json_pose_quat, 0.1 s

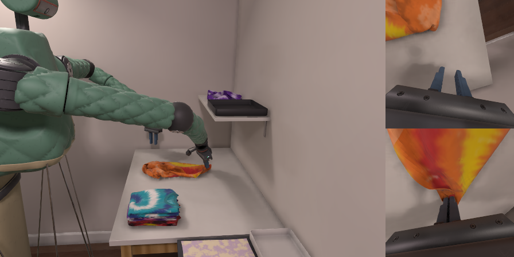R 817 390 819, 28 26 -92, -28 94 18, 2. L 520 638 894, 0 0 -100, -76 64 0, 26. Base. Camera 443 -1067 1472, 19 94 -27, 98 -19 2
{"right": {"position": [0.817, 0.390, 0.819], "rotation": [0.160, -0.126, 0.973, 0.112], "gripper": 0.002}, "left": {"position": [0.520, 0.638, 0.894], "rotation": [0.000, 0.422, -0.907, -0.002], "gripper": 0.026}, "base": [0.000, 0.000, 0.000]}

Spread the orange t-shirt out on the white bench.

{"right": {"position": [0.823, 0.389, 0.817], "rotation": [0.160, -0.122, 0.973, 0.110], "gripper": 0.000}}
